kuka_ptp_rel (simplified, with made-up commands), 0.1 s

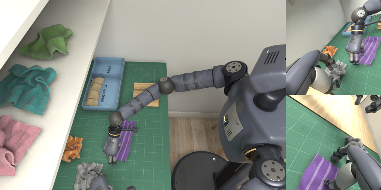R joints 66 10 -77 51 92 -54 -47, 623 21 795, 0 -2 -100, 22 98 -2, 56, tips 15 12 124, 24 82 125, 6 82 125, -10 40 66, -21 39 60. L joints 76 51 -85 77 124 -42 -37, 628 202 929, -1 -35 -94, -69 68 -25, 29, tips 15 -25 124, 23 -69 125, 7 -69 125, -10 -40 66, -22 -39 59. Torso joints 678. Base. Camera 463 447 1840, 3 -63 -78, -100 -4 0

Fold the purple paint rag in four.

R: PTP_REL {A1 -0.06, A2 0.29, A3 -0.04, A4 0.48, A5 -0.09, A6 0.04, A7 0.23}
R: GRIP(51.3)
R: SET_thumb({thumb_x 0.0, thumb_y 4.0, thumb_z 0.0})
R: SET_index({index_x 0.0, index_y -3.2, index_z -0.1})
R: SET_middle({middle_x 0.0, middle_y -2.8, middle_z -0.1})
R: SET_ring({ring_x 0.0, ring_y 0.0, ring_z -1.1})
L: GRIP(29.7)
